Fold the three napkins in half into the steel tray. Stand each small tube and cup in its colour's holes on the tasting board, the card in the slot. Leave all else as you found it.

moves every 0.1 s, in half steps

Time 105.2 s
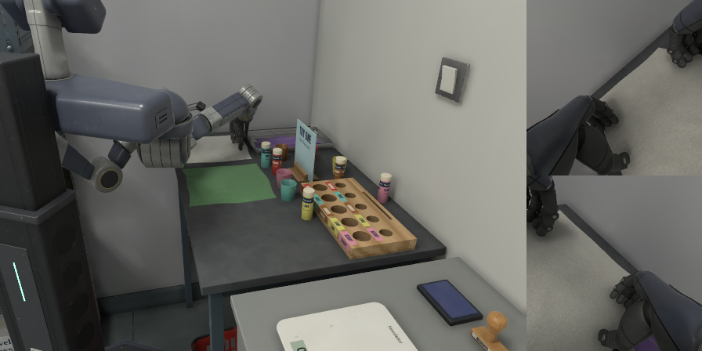C526 R482639614503600502467499594051t515510624i521577625m504576625r487574622l473576609e443607535 L436639603509600503508502400050t515487624i521424625m504420625r488424622l472421609e386634532

Rt501520498i500491499m500496499r500497500 Lt500495500
Rt501520497i500492499m500495499r500497500l500498500 Lt500494500i500503500m500502500r500504500l500505500
Rt500498501i500504501m500502501r500504500l500504500 Lt501487498i500507499m501503499r500505500
Rt500491502l500505500 Lt501481497i500510499m501505499l500504500
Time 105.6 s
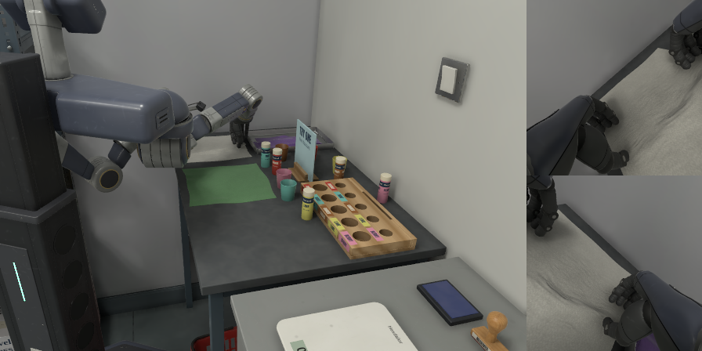C526 R482640615502600503467498594028t515527623i521569624m504572625r487572621l472574609e443607535 L436639603509600503508502400042t515482624i521428625m504422625r488428622l472425609e386634532

Rt500488502 Lt501483497i500508499m500506499r500503500l500503500
Rt500489501 Lt500494499m500506500r500504500l500504500
Rt500489501 Lt500501501m500506500r500505500l500506500
Rt500490501 Lt500504501r500505500
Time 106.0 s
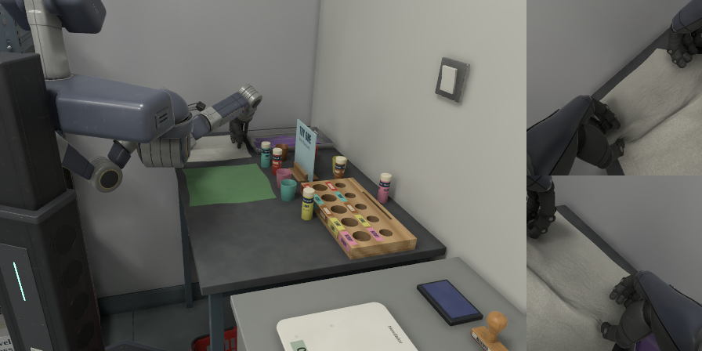C526 R482639615502600503467498594040t515520624i521575625m504575625r487576621l472578609e443607536 L435639604509600503508502400022t516468622i521436624m504427625r488433622l472430609e386635532

Rt500492501 Lt500505501i500499501l500504500
Lr500502500
Lt500503501
Lt500503501
Lr500501500
Ll500501500
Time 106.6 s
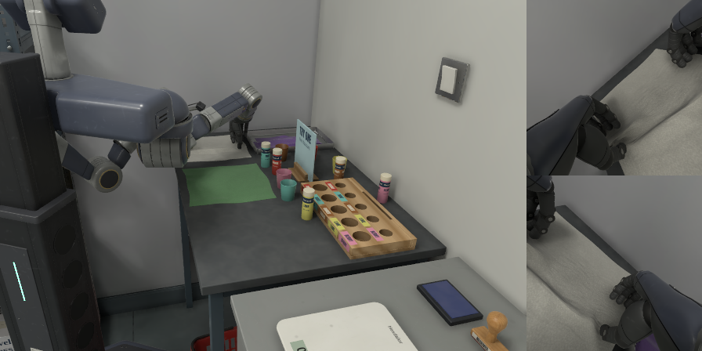C526 R482639615502600503467498594043t515517625i521575625m504575625r487576621l472578609e443607536 L435639604509600503508502400027t516474624i521434625m504429625r488437622l472434609e386635532

R501502496498500498500
R502502498496500499500t500495500
L500504496500500500500
R500502498t500497500
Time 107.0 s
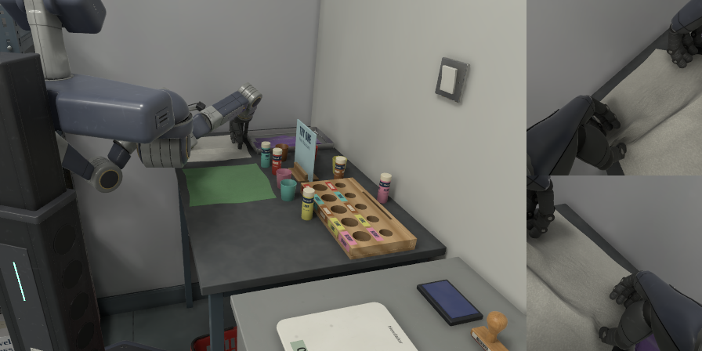C526 R482639615503600501467500594047t515513625i521575625m504575625r487576621l472578609e443606536 L436639603509600503508502400027t516474624i521434625m504429625r488437622l472435609e386635532

R500502498500500498500t500501500i500499500m500499500r500497500l500497500
Rt501510499i500496500m500497500r500494500l500494500
Rt501517498i500493499m500496499
Rt501519497i499490499m500495499r500496500l500496500
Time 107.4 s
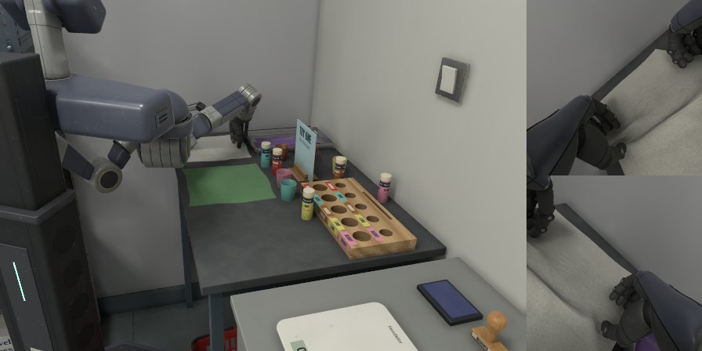C526 R482639615504600501467500594031t516526623i521572625m504572625r487570621l472572609e443606536 L436639603509600503508502400026t516473624i521434625m504429625r488437622l472435609e386635532

Rt501515497i499490498m500494499r500496500l500496500 Lt500498500i500502500m500503500
Rt501510497i500491498m500494499r500495500l500495500 Lt500492499i500505499m500505500
Rt500507498i500492498m500494499r500494500l500494500 Lt501486496i500508498m500506499r500501500
Rt500505499i500494499l500495500 Lt501486496i500507498m500507499r500502500l500502500
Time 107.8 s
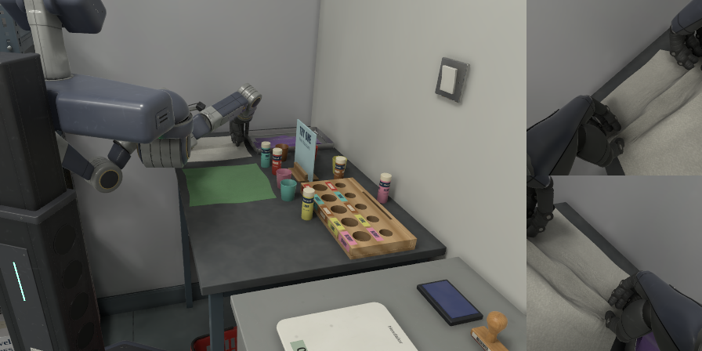C526 R482640615504600501467501594009t517539620i521562623m504564624r487564621l472566609e443607536 L436639604509600503508503400012t516463621i521441624m504432625r488437622l472435609e386635532

Ri500496500m500497500r500497500 Li500505499m500507499r500503500l500503500
Ri500497500m500497500r500497500l500497500
Rt499499501r500497500l500497500 Lt500498500i500503500m500505499r500502500l501502500
Rt499496502i500500501m500499501r500497500l500497500 L500502496t500499501r500502500l501502500
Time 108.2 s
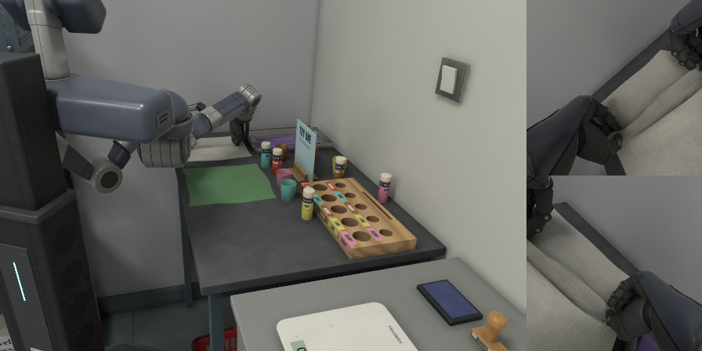C526 R482640615504600501467501594005t516539621i521559623m504561624r487560621l472562609e443607536 L436639603509600503508503400004t516459620i521444623m504436624r488440622l472439609e386635532

Rt499495502r500497500l500497500 Lt499502501i500500501m500503500r500502500l500502500
Rt499495502 Lt499503501m500503500r500503500l500502500
Rm500499500r500498500l500498500 Lt499503501l500502500
Ri500501501r500498500 Lt500504502
Rt500498501 Lt500504501i500499500m500502500l500501500
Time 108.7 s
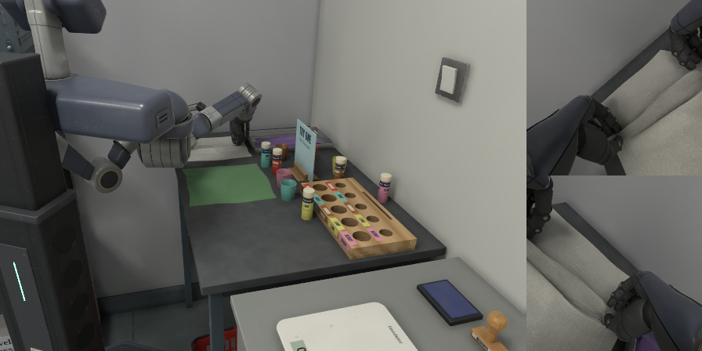C526 R482640615504600501467501594010t515534623i521559624m504561625r487557621l472559609e443606536 L436639603509600503508503400007t515462622i521444624m504437624r488444622l472441609e386635532

Rl501499500 Lt500503501r500501500l500501500
Rr500499500 Lt500503501
Rl500499500 Li500499501
R500500498502500502500l500499500 L500502496502500500500t500502501i500499501
R500502496513500504500m500499501r500499500 L499504494510498501500t500502501m500501501
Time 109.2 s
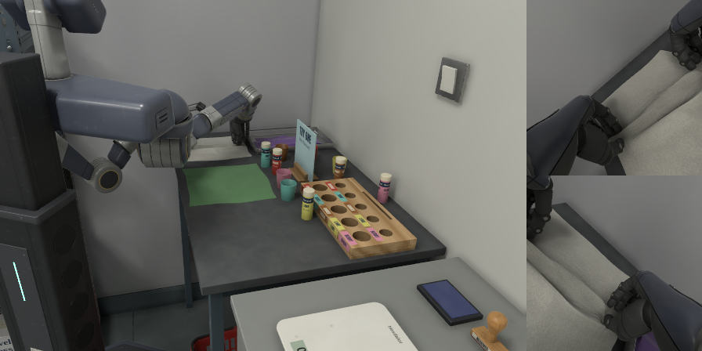C526 R482639615503600501467500594011t515533624i521559625m504560625r487555621l472557609e443607536 L436639603509599504508503400011t515466623i521442625m504437625r488445622l472442609e386635531

R499502494519500506500 L499504494514498502500l500501500
R500504496 L499504494510500501500m500501500r500501500
Rl500499500 Lt500502501i500501500l500501500
Rr500499500 Lt500507501i500494500m500498500r500490500l500494500
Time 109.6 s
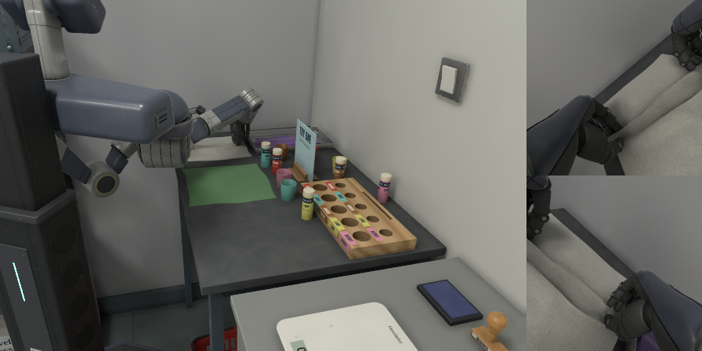C526 R482639615501600509467491594011t515533624i521560625m504559626r487555621l473557609e441609535 L436639603509599512508511401009t515465623i521442625m504439625r488445622l472443609e384637529

Lt500508501
Lt499509501r500493500l501494500
Rt500502500i500498500m500499500 Lt500499501i500505500m500505500r500506500l500506500
Rt500507498i500496499m500498499 Lt500499501i500505500r500506500l500506500
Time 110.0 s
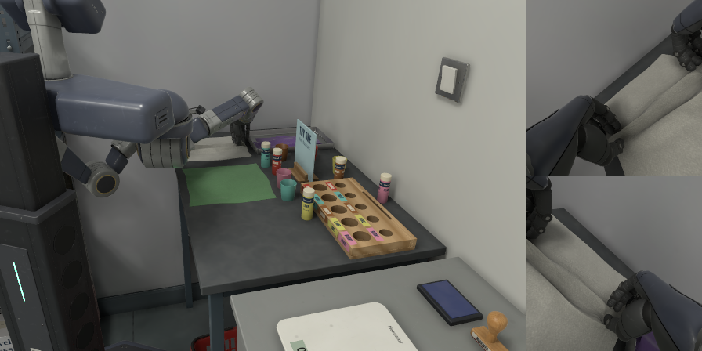C526 R482639615501600509467492594011t515533624i521559625m504559626r487554621l472556609e441609535 L436639603509599512508511401013t515466623i521438625m504437625r488438622l472439610e384637529

Rt501510497i500494498m500497498 Lt500499501i500505500m500505500r500506500l500506500
Rt501510498m500497499l500499500 Lt500498501i500505500m500505500r500506500l500506500
Rt501507498 L498506500t500498501i500505500m500505500r500506500l500506500
Ri500498500r500499500 Lt500497501i500506500m500505500r500506499l500506499
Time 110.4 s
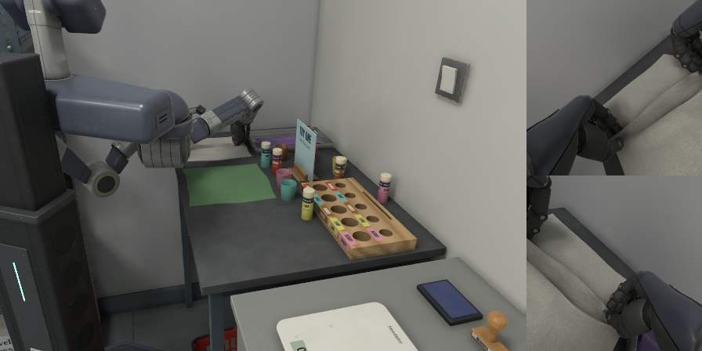C526 R482640615501600509467492594000t516541622i521555624m504556624r487554621l472555609e441609535 L436639603509599511508511401004t515463625i521445626m504445626r488446622l472448610e384637529

Rm500498500l500499500 Lt500495500i500506500m500506500r500506499
Lt501493500i500506499m500506500r500505500
Rt500503499i500497499r500499500l500499500 Lt501496499i500506498m500507499
Rt500504499 Lt501491497m500503498
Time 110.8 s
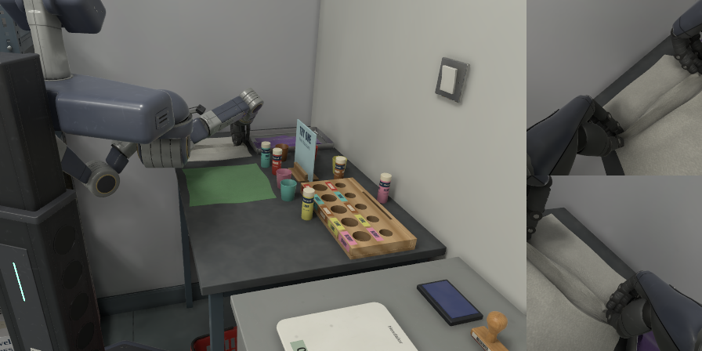C526 R482640615501600509467491594000t516542622i521554624m504554624r487553621l472554609e441609535 L436638603509599512508511401000t514463626i522448626m504448627r487452622l472451609e385637530

Lt501486495i499507497m500504497
Rr500499500 Lt502482494i498509497m500505497
Rm500499500l500499500
hold
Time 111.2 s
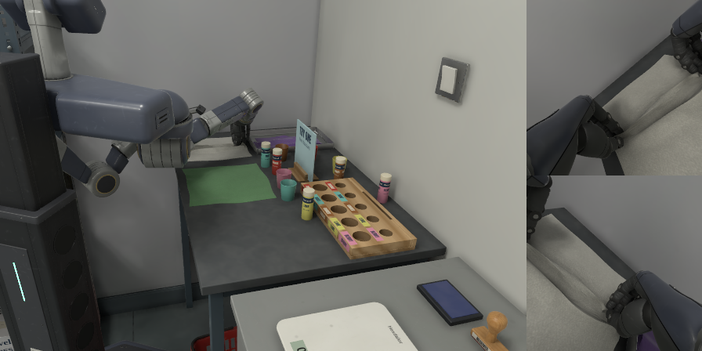C526 R482640615501600509467491594000t516542622i521554624m504554624r487552621l472554609e441609535 L436639603509599512508511401000t514463625i521449626m504448626r488453622l472451609e385637530

hold
R498494500i500497499 L496502500
R498486500 L496494500
R500480498 L496488499
